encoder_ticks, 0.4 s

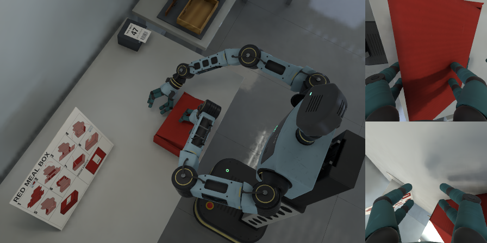R joints 78 15 -127 48 -1 32 -51, 616 -30 53, 24 71 -66, -82 -21 -53, 52, tips 19 -34 131, 19 34 131, -19 34 131, -19 -34 131. L joints 69 17 -90 102 57 -86 -97, 422 -14 110, 20 -1 -98, 98 -5 20, 90, tips 19 54 131, 19 -52 131, -19 -51 131, -19 55 131. Torso joints 741. Base. Camera 327 604 1594, 9 -38 -92, -87 -47 11
2935,2224,607,2596,2041,2410,1464,52,19,-34,131,19,34,131,-19,34,131,-19,-34,131,2828,2241,1020,3204,2693,1068,940,90,19,54,131,19,-52,131,-19,-51,131,-19,55,131,741,0,0,2048

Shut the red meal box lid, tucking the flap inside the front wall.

2993,2310,590,2691,2018,2338,1473,52,19,-35,131,19,34,131,-19,34,131,-19,-34,131,2813,2220,1053,3124,2810,1046,867,89,19,52,131,19,-52,131,-19,-52,131,-19,52,132,741,0,0,2048
